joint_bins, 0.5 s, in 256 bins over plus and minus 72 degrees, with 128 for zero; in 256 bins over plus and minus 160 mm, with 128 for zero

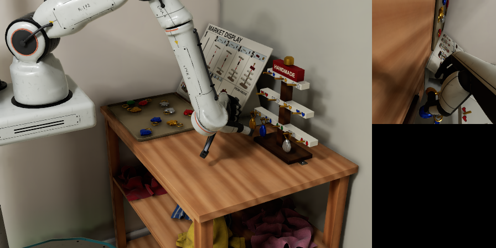R joints 33 58 105 -60 -79 -29, 677 -119 49, 88 5 -46, -3 100 6, 29, tips 23 32 155, 23 101 156, 9 62 105, -14 57 94, -30 55 84. Torso joints 567. Camera -146 -1335 726, 41 81 -42, 89 -45 -1

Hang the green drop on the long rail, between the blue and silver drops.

113 104 150 102 154 135 54 128 128 128 128 128 128 128 128 128 128 128 128 128 128 128 128
